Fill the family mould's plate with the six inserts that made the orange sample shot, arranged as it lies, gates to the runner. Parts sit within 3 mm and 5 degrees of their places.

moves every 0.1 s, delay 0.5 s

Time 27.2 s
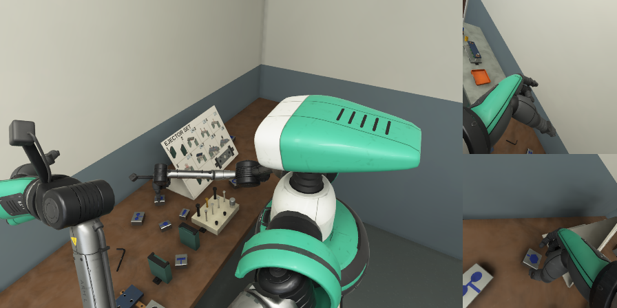C535 R421721485490599500480498598035t515512624i515581625m506543574r490540566l478539559e516678466 L411577345458521588587482546072t515512623i516395624m506457575r490460566l479461560e474636274

R500512500
R500508500
R501506500
hold
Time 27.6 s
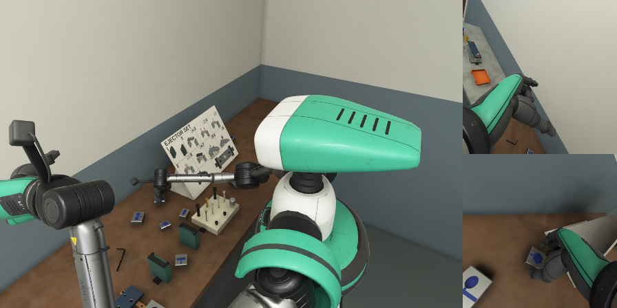C535 R420729486490599500483498598035t515512624i515581625m506543574r490540566l478539559e516678464 L411577345458521588587482546072t515512623i516395624m506457575r490460566l479461560e474636274

Rt501500500
hold
R501504500t501503500i500497500
R501497500t501505500i500495500e501498504
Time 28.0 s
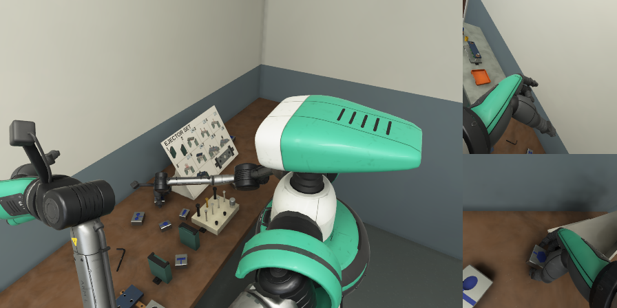C535 R420731486489599500483498598035t514513624i515581625m506543574r490540566l478539559e515679463 L411577345458520588587482546072t515512623i516395624m506457575r490460566l479461560e474636274

R500489500i500495500
R499488500t500504500i500495500
Rt500504500i500495500
Ri500495500
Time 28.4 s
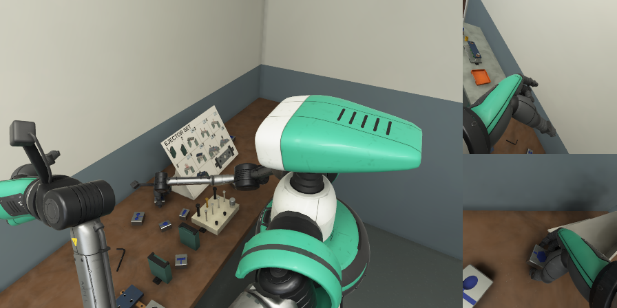C535 R420731486489599499483499598034t514513624i515581625m506543574r490540566l478539559e515679463 L411577345458520588587482546072t515512623i516395624m506457575r490460566l479461560e474636274

Rt500499500i500495500
Rt500501500i500499500
Rt501508499i501493498m500500499r500500499l501501499
Rt501515498i502486497m500500497r500500497l501501497
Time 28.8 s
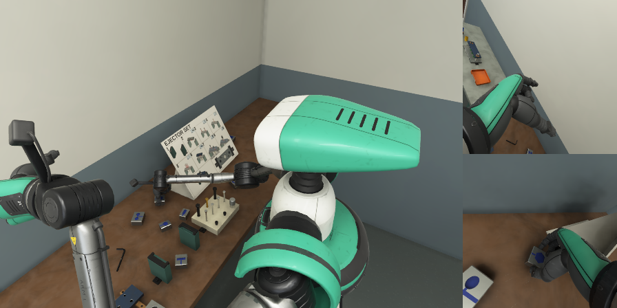C535 R420728486490599500483498598025t515518624i515574625m506543574r490540566l478539559e515678464 L411577345458521588587482546072t515512623i516395624m506457575r490460566l479461560e474636274

Rt501519496i502482495
R500499500i502483496m500500497r500500497
Rt501519496i502482496m500500497r500500497l500500498
R500496500m500500497l500500498
R500492500m500500497r500500497l500501498
R500478500m500500497r500500497l501501498
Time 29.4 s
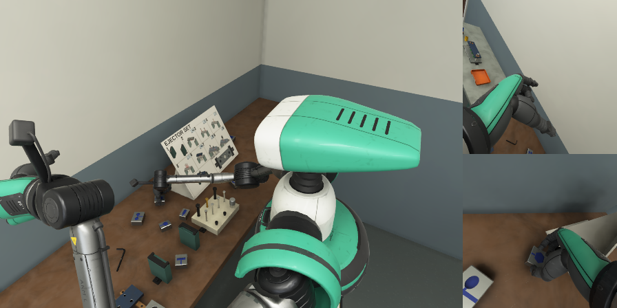C535 R420728486490599500483498598023t515520624i515571625m506544572r490540563l479540557e515678464 L411577345458521588587482546072t515512623i516395624m506457575r490460566l479461560e474636274

R502461499
R509446496m500500497r500501497l500501498
R518441490
R533451482e519501516
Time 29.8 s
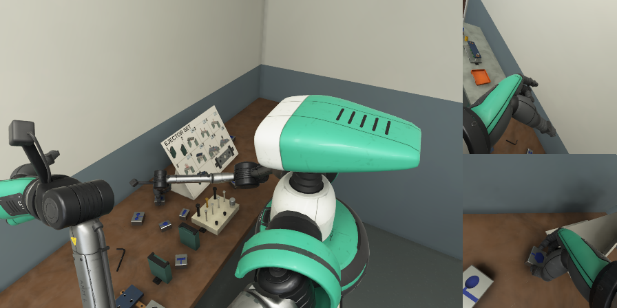C535 R420727486490599500483498598023t515520624i515571625m506544568r490540560l479540554e515678464 L411577345458521588587482546072t515512623i516395624m506457575r490460566l479461560e474636274

R547466475500500500500m500501498r500501499l500501499e528508516
R557481472e537513513
R562491474e542514511
R564497485t502519496r499501499e548500524
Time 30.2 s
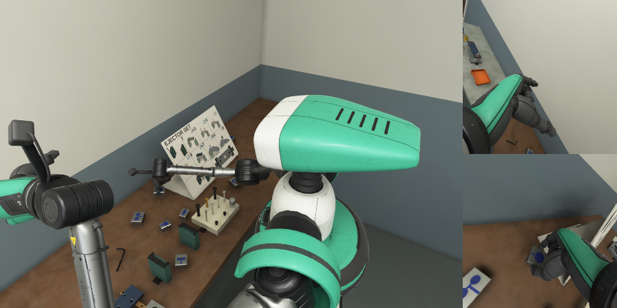C535 R424708484489599500483498598023t515520624i515571625m506544565r490541557l479541552e517676469 L411577345458521588587482546072t515512623i516395624m506457575r490460566l479461560e474636274

R565500500499501499500e554485536
R561503520499502499500e560477535
R556505537499504499500e564472528
R552506547499506499500e563465523
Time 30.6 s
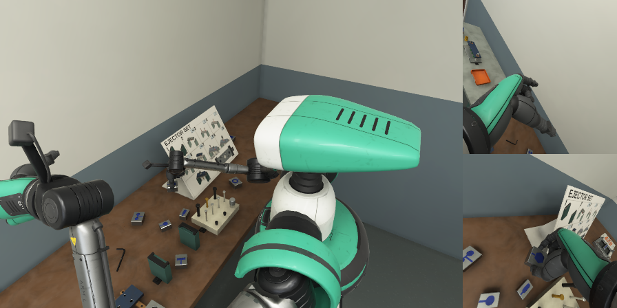C535 R449698473488599501483497598023t515520624i515571625m506545563r490542556l478542551e532681475 L411577345458520588587482546072t515512623i516395624m506457575r490460566l479461560e474636274

R548505550500507499500e559456520
R541504547500507499500e548453515
R534502541500507500500e539475501
R534503541501508500500e537502486
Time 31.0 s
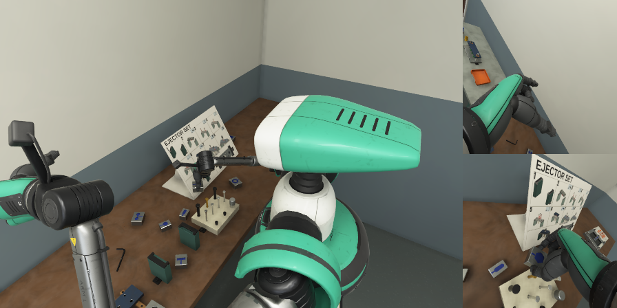C535 R474700484488599500486498599023t515520624i515571625m506545563r490542556l478542551e557673489 L411577345458521588587482546072t515512623i516395624m506457575r490460566l479461560e474636274

R540504547501509499500
R546504553501509499500
R548505555501510499500
R548506554501510500500
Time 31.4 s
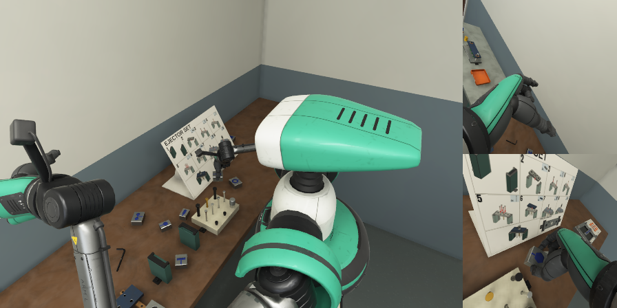C535 R490702503489599501496499600023t515520624i515571625m506545563r490542556l478542551e578657495 L411577345458520588587482546072t515512623i516395624m506457575r490460566l479461560e474636274

R546505553501510500500
R546505553501510499500
R546505553501510499500e507502493
R546506553501510500500e505499497
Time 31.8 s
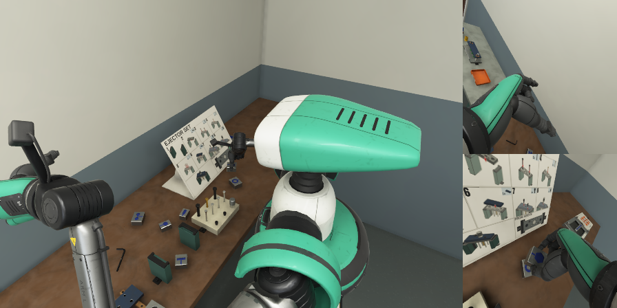C535 R505705522489599502507499600023t515520624i515571625m506545563r490542556l478542551e594663484 L411577345458520588587482546072t515512623i516395624m506457575r490460566l479461560e474636274

R546506553501510500500e501498501
R545506553501509500500e496497505
R545506553500509500500e493496509
R545505552500510500500e489494513
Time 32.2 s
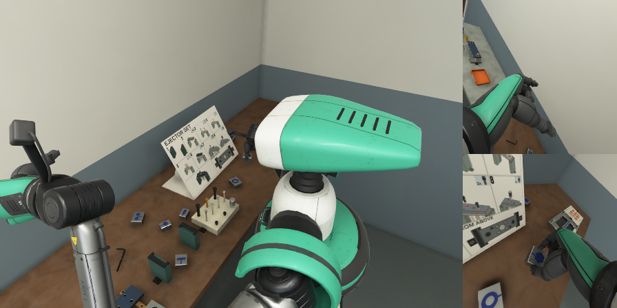C535 R523707545490599504521498598023t515520624i515571625m506545563r490542556l478542551e599666479 L411577345458521588587482546072t515512623i516395624m506457575r490460566l479461560e474636274

R545506552501510499500e486492516
R543506550501509499500e482489519
R541509544501509499500e480489519
R535509536501509500500e479489518
